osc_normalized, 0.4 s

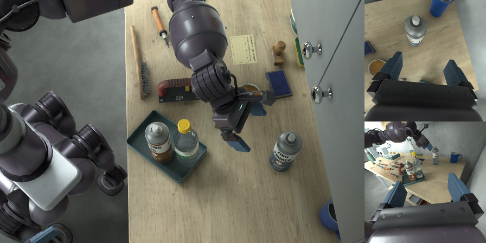R 567 -79 263, 19 98 -7, 98 -19 5, 94. L 678 404 205, 60 12 -79, 27 -96 6, 94. Camera 858 25 1175, -30 27 -91, 75 66 -5

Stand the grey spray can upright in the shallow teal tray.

[0.000, 0.000, 0.000, 0.000, 0.000, 0.000, -1.00, 0.256, 0.168, -0.124, -0.010, 0.209, 0.301, -1.00]
